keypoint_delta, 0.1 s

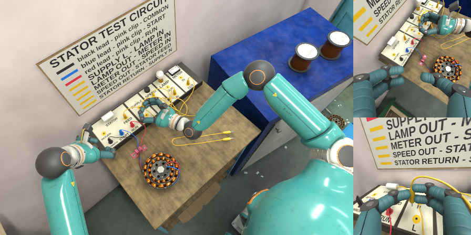R -165 835 492, -85 11 52, 52 5 85, 3, tips 0 -11 130, 12 8 130, -12 10 130. L -263 727 281, 14 86 50, 94 4 -34, 29, tips 0 24 130, 12 -23 131, -12 -22 131. Base. Camera 942, -3 88 46, 100 3 0

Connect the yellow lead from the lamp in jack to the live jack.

R497510497508504513504501505t500518486i500486490m500484490 L500500500504499498495499502t500500500i500500500m500500500 B500500500
